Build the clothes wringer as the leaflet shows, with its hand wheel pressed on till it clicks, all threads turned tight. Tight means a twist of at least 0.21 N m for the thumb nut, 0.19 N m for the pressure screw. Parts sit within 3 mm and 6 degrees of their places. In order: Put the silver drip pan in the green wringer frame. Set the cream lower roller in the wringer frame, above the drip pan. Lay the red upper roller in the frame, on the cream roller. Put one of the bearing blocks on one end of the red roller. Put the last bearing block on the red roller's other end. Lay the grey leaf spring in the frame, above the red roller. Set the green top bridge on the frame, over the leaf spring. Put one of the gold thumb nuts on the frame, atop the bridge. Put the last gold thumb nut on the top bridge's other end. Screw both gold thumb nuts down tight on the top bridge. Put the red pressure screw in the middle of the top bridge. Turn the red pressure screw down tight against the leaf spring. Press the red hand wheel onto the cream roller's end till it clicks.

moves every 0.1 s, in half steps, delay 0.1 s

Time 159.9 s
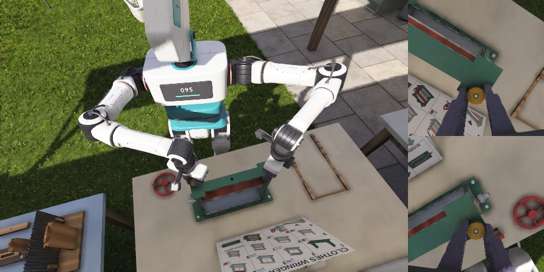C557 R473690316500600500410500543027e402621343 L548691322500600500561500579028e597625379

hold
hold
R500500500500504500515 L500500500500504500514
hold
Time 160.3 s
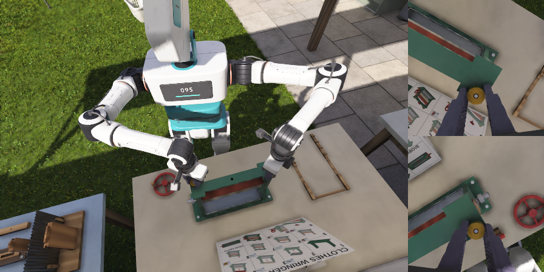C557 R473690316500600500410500544027e402621343 L548691322500600500563500577028e597625379

hold
hold
hold
L500500500500500500500
hold
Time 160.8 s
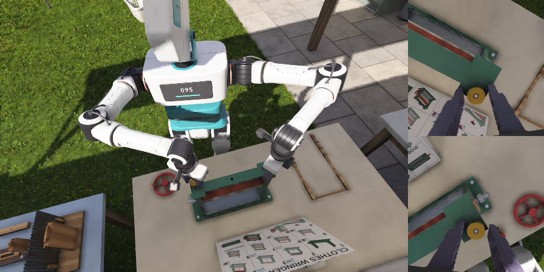C557 R473690316500600500411500545042e402621343 L548691322500600500564500577042e597625379

hold
R500472500 L500472500500498500500
R494446499498500502500 L496444501500496500500
R465442497491500505500 L475432510500488500500
R430452494485502508503 L448438518500480500497
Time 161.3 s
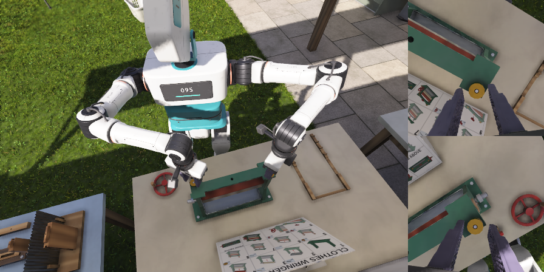C557 R471683316499600499411500545042e403618344 L547683322499600500562500578042e596623379

R408466492485502508500 L423466526500476500500e472466476
R397480489485502508505 L408500530500476500500e467470469
R395486490485500508500 L404524533502476500500e464478463
R396486492485500510500 L406532531500478502500e457484458
